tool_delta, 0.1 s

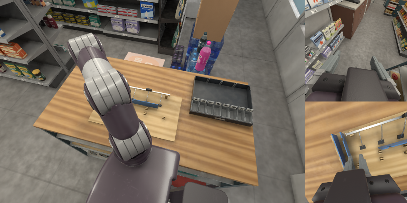R -255 734 552, 9 97 22, 94 -1 -35, 20. L -488 533 -365, -87 50 4, 5 0 100, 94. Base. Head -75 58. Camera 1716, 0 85 53, 100 0 0

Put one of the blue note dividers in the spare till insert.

R487468513503502489500 L500500500 B500500500
